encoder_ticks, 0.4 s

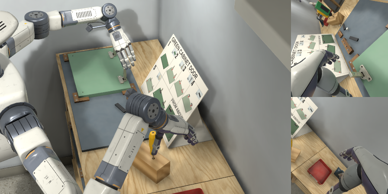R joints 9 83 27 115 84 -92 22, 435 -448 346, 0 0 -100, 100 0 0, 96, tips 15 -12 123, 21 106 124, 4 106 125, -13 107 122, -28 104 102. L joints 85 39 -89 45 129 -79 -111, 678 299 140, 29 -9 -95, 27 96 -1, 96, tips 15 12 123, 21 -106 124, 4 -105 125, -13 -103 122, -28 -100 105. Torso joints 700. Base. Camera -156 -1297 1328, 40 68 -61, 86 -51 0
2150,2990,2360,3359,3003,1001,2295,96,15,-12,123,21,106,124,4,106,125,-13,107,122,-28,104,102,3011,2496,1038,2560,3519,1148,781,96,15,12,123,21,-106,124,4,-105,125,-13,-103,122,-28,-100,105,700,0,0,2048

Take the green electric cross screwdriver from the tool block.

2151,2988,2362,3359,3002,999,2295,96,15,-12,123,21,106,124,4,106,125,-13,107,122,-28,104,102,3031,2522,1028,2645,3528,1163,793,83,15,3,124,21,-97,126,4,-95,125,-13,-100,121,-27,-95,107,700,0,0,2048
